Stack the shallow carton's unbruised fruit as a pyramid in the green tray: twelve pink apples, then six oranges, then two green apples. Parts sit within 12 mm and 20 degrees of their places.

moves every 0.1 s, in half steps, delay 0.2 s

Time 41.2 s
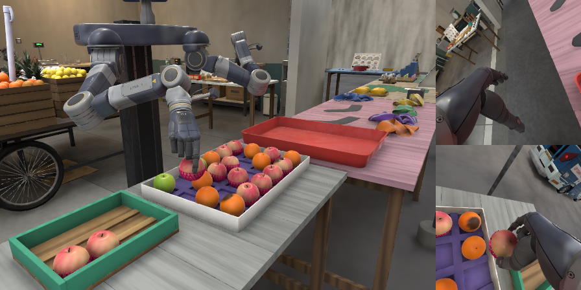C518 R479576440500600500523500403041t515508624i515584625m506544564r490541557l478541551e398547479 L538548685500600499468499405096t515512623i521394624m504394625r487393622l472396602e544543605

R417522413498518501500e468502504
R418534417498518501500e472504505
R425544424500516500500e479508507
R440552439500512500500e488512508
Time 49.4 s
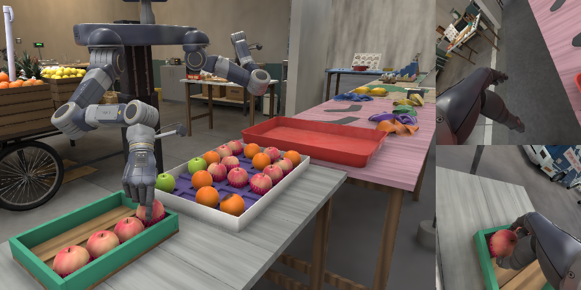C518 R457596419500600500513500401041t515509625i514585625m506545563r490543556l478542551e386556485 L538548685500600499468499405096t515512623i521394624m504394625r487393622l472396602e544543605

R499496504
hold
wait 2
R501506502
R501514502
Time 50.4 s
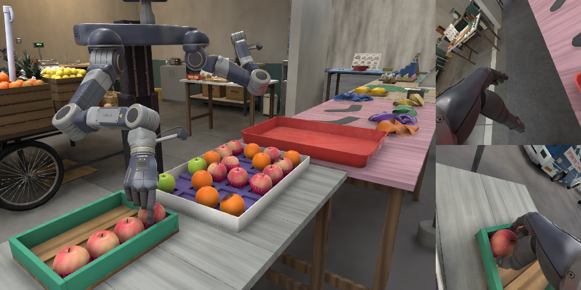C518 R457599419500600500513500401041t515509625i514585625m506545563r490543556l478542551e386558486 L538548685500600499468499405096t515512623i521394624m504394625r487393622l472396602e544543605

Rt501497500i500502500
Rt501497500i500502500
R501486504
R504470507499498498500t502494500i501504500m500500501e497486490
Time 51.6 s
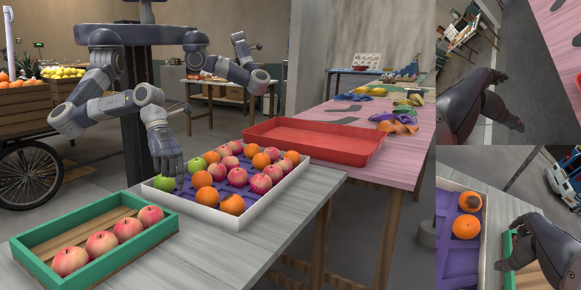C518 R470587443500600499553499415054t515500625i515594625m506544573r490539563l478540557e382556485 L538548685500600499468499405096t515512623i521394624m504394625r487393622l472396602e544543605

R551506599500440500500e513502500
R552506601500440500500l501499501e520500496
R555506604502440499500r500500501e529498493
R556504608502442499500e537498492
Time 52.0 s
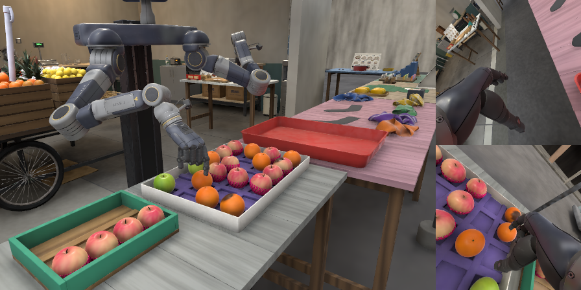C518 R482588465500600499585500447054t515500625i515594625m506544574r490540565l478540559e383558486 L538548685500600499468499405096t515512623i521394624m504394625r487393622l472396602e544543605

R554504600502452499500e544498494
R546504588500464500500e542498495
R531502562499480498500e533500498
R517500539501492497500
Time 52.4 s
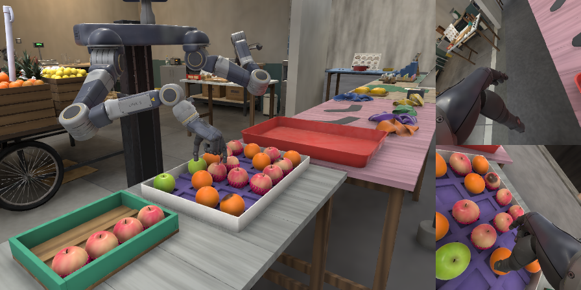C518 R494589488499600500599501484054t515500625i515594625m506544574r490540566l479539560e391557485 L538548685500600499468499405096t515512623i521394624m504394625r487393622l472396602e544543605

R506500517
hold
hold
hold
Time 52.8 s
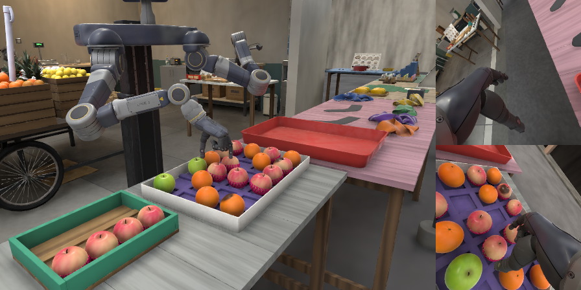C518 R497590495500600500600500491054t515500625i515594625m506544574r490540566l479539560e396558485 L538548685500600499468499405096t515512623i521394624m504394625r487393622l472396602e544543605

hold
R497500499
R496500499
hold
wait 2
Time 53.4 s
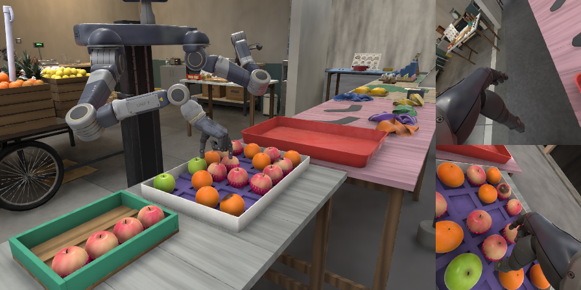C518 R497590495500600500600500490054t515500625i515594625m506544574r490540566l479539560e396558485 L538548685500600499468499405096t515512623i521394624m504394625r487393622l472396602e544543605

R500504500499500504500t500501500i500498500
R503510501498500507500t500508501i500492501m500500499r500501499l500500499
R505522503496500514500t500502500i500497500m500499500r500501500l500499500
R505532503495500518500t500509500i500492500m500500498r500500498l500500499
R503540501496500514500t500499500i500500499m500500501r500500501l500500501
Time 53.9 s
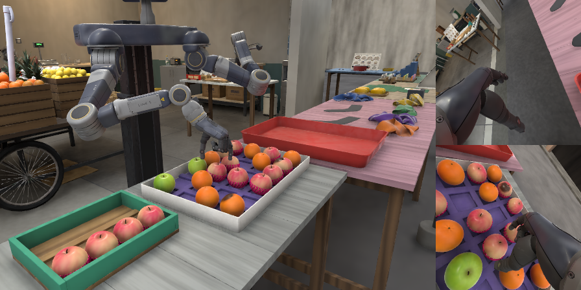C518 R497591495498600500600502490051t515501625i515591626m506544574r490540566l479539559e397557484 L538548685500600499468499405096t515512623i521394624m504394625r487393622l472396602e544543605

R498542501498500507500t500497500i500504500
R496534499i500506500
R496520499t500501499i500495500
R496510499t500508500i500489500
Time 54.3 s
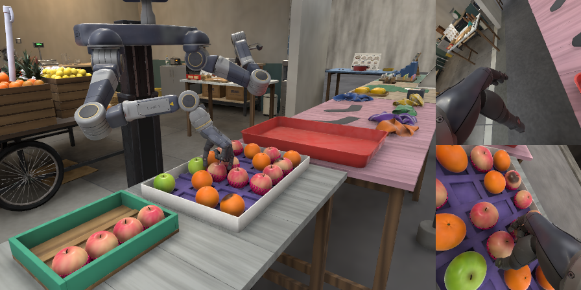C518 R498600495487599497599513490047t515504625i515588625m506544574r490540566l479539560e402557485 L538548685500600499468499405096t515512623i521394624m504394625r487393622l472396602e544543605

Rt500509500i500489500
Rt500502500i500501500
Rt500506500i501494500m500500499r500500499l500500499
Rt500513499i501486499m500500497r500500497l501500497
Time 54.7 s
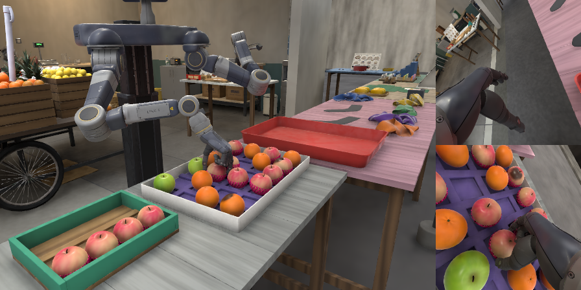C518 R498603495487599497599512490043t515506625i515585626m506544574r490540566l479539560e402559486 L538548685500600499468499405096t515512623i521394624m504394625r487393622l472396602e544543605

R498496501t501519499i502480498
R498484501m500500497r500500497l501500497e502488493
R496468499t501520498i501480497m500500497r500500497l501500497e503480489
R492440494500504500500m500500497e503472484
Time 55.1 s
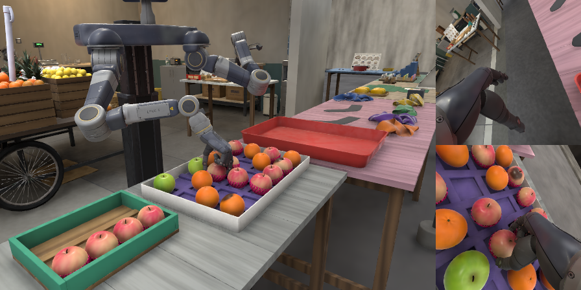C518 R498602495487599497599513490042t515507625i515584626m506544572r490540564l479539558e402559486 L538548685500600499468499405096t515512623i521394624m504394625r487393622l472396602e544543605

R485414486500508500500m500500497r500500497l500500498e500466479
R467402464499516498500i502481498m500500497r500500497l500500498e484462478
R449406441499522498500e464464480
R432432419499526498500m500500497r500501497l500501498e444476489
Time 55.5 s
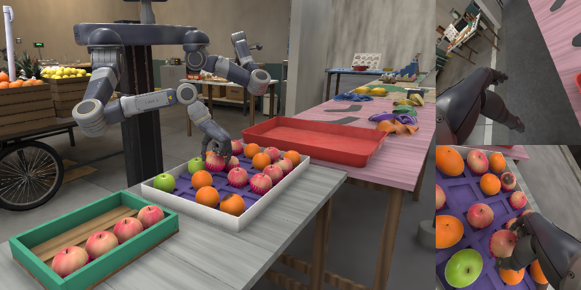C518 R497593494487599498599512488041t515507624i514583625m506544569r491540561l480539555e402553482 L538548685500600499468499405096t515512623i521394624m504394625r487393622l472396602e544543605

R421462406499528496500e428490498
R417488399499532496500m500500497e425504510
R415504399499532496500m500501498r499501499l500501499e428510517
R415510399499534496500e435512521
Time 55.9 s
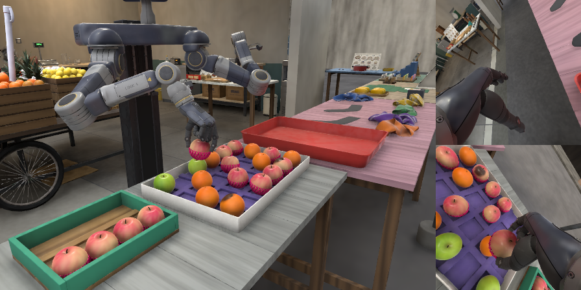C518 R483576476489599499594510468041t515507624i515583625m506544565r491541557l479540552e390548480 L538548685500600499468499405096t515512623i521394624m504394625r487393622l472396602e544543605

R415512399497536499500e444512522
R417512399497536497500r500501499l500501499e454510521
R417512399497536497500e460508519
R415510399499536496500e467502515
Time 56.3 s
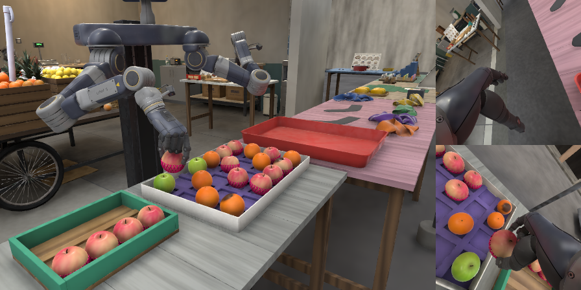C518 R467577457492600501585507448042t515507624i515583625m506545563r490542557l478541551e375551484 L538548685500600499468499405096t515512623i521394624m504394625r487393622l472396602e544543605

R415510399499536496500e476498510
R415510399497536497500e482498508
R415510399497534497500e488494502
R417510399497534497500e495490497
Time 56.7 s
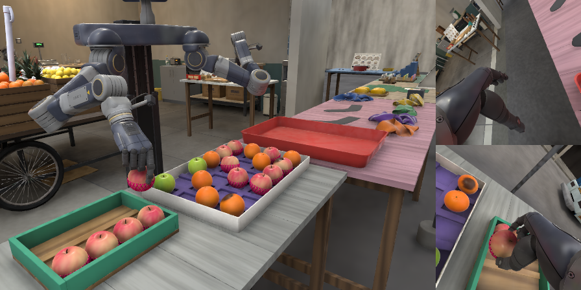C518 R447580431495600502565504424042t515507624i515583625m506545563r490542556l478542551e367551488 L538548685500600499468499405096t515512623i521394624m504394625r487393622l472396602e544543605

R417512401497532497500e502488493
R418518403497528497500e509486489
R420526404497526499500e516484484
R432536419497522499500e522488482
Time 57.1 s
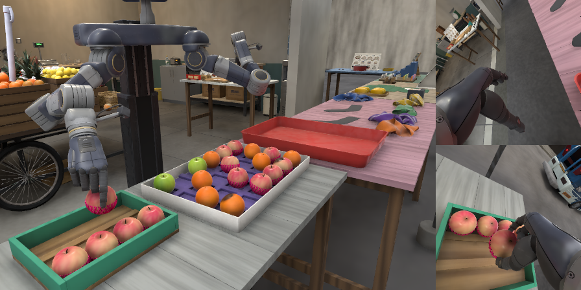C518 R429583409498600501544502410042t515507624i515583625m506545563r490542556l478542551e366550487 L538548685500600499468499405096t515512623i521394624m504394625r487393622l472396602e544543605

R449542439497516499500
R471538463497510499500
R489530485
R499516498
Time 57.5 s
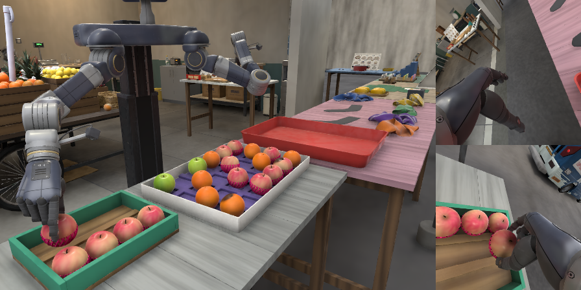C518 R415590392500600501530501405042t515507624i515583625m506545563r490542556l478542551e370547484 L538548684500600499468500405096t515512623i521394624m504394625r487393622l472396602e544543605

hold
R501496504498500501500
hold
hold
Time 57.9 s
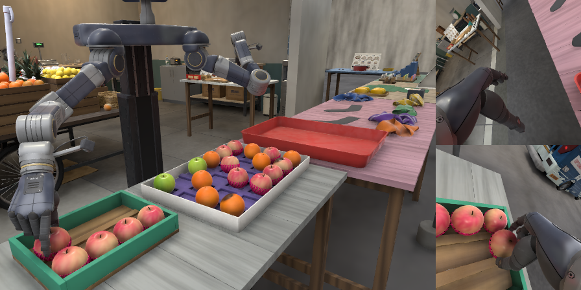C518 R412596388500600501527500404042t515507624i515583625m506545563r490542556l478542551e372548484 L538548685500600499468500405096t515512623i521394624m504394625r487393622l472396602e544543605

hold
hold
R501496504
R503496503
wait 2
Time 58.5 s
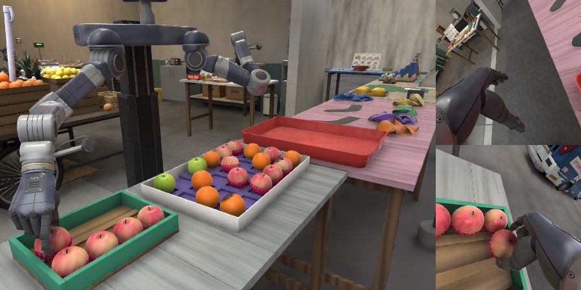C518 R412596388500600500527500404042t515507624i515583625m506545563r490542556l478542551e372548484 L538548684500600500468500405096t515512623i521394624m504394625r487393622l472396602e544543605

hold
R499504503
R499514503
R499518503
R498516501t501515499i501485499r500501500
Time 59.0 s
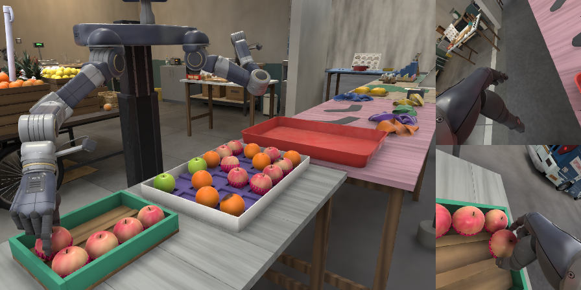C518 R413596388500600500527500404042t515507624i515583625m506545563r490542556l478542551e372548484 L538548685500600500468500405096t515512623i521394624m504394625r487393622l472396602e544543605

R500510500t500505500i500495500r500501500
R501504502t500499500i500501500r500499500
Rt500498500i500502500r500499500
Rt500497500i500503500
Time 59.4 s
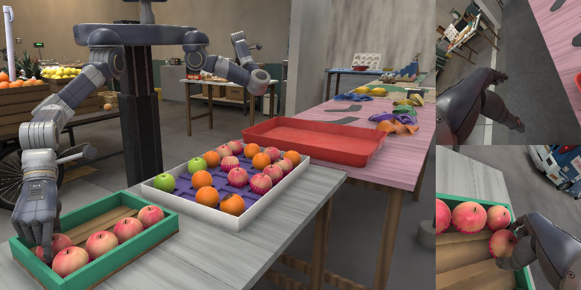C518 R412600388500600500527500404042t515507624i515584625m506545563r490543556l478542551e373550485 L538548684500600500468500405096t515512623i521394624m504394625r487393622l472396602e544543605

R499486503
R501472504t500496500i500505500m500500501r500500501l500500501
R511450513500496500500t500496500i500507500m500499505r500500503l500499503
R525436525500492500500m500498507r500499503l501497504e482480497
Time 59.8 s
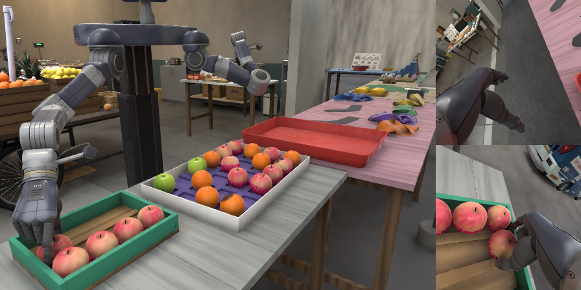C518 R413600388500600500527500404047t515504624i515587625m506545563r490542556l478542551e373550485 L538548685500600499468499405096t515512623i521394624m504394625r487393622l472396602e544543605

R552444548500486500500t500498500m500499507r500498507l500499504
R576464572500478500500m500500506r500499505l500499502
R586484583500472500500l500500502
R591498586502470499500m500500503r500500502e503520510
